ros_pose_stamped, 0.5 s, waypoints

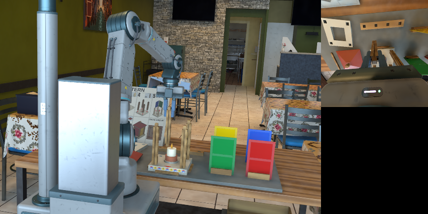R 535 -87 201, 1 0 -100, -1 -100 0, 20. Base. Camera -994 -339 504, 97 18 -17, 20 -98 5
pose: {position: {x: 0.5347, y: -0.0869, z: 0.2006}, orientation: {x: -1.000, y: 0.003, z: -0.006, w: 0.001}}
gripper: {position: 0.0197}
base: {forward: 0.0000, left: 0.0000, turn_left: 0.000}

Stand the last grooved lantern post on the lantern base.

pose: {position: {x: 0.4615, y: -0.0729, z: 0.1962}, orientation: {x: -1.000, y: 0.009, z: -0.002, w: 0.000}}
gripper: {position: 0.0117}
